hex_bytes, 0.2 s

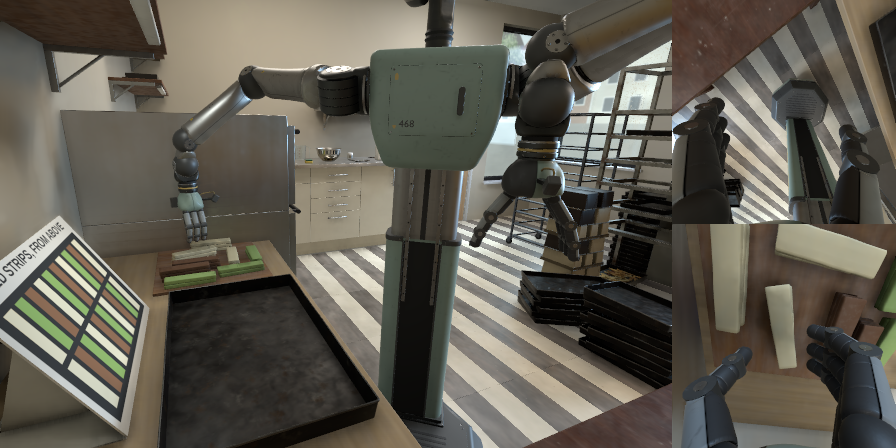R -477 367 1142, 1 100 0, 61 -1 -79, 64, tips 0 -47 145, 23 34 147, 0 34 147, -23 34 146. L 329 196 588, 0 100 0, -96 0 27, 126, tips 0 76 145, 23 -74 147, 0 -74 147, -23 -74 147. Base. Camera 472, 0 27 96, 100 -2 0

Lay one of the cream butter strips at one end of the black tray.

7FD7F59007EB80E7B095F80083F8048007D48028007D48028007D4802800800800800800800000800800800800800800800800800800800800800800800
